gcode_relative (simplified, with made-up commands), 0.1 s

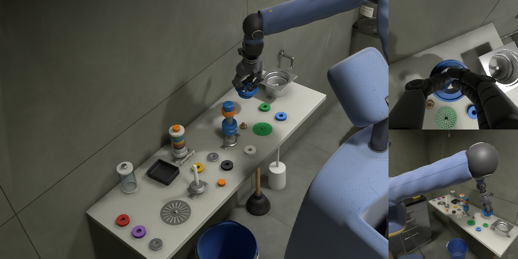R 870 -256 112, 31 -11 -94, -21 -98 4, 0, tips 0 -15 177, 15 -4 166, -15 7 175. Camera -412 713 1350, 65 -35 -67, -55 -83 -10

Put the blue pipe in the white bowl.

G91 G1 X0.8 Y-24.4 Z8.1 A-0.7 B0.1 C0.9 S0.5
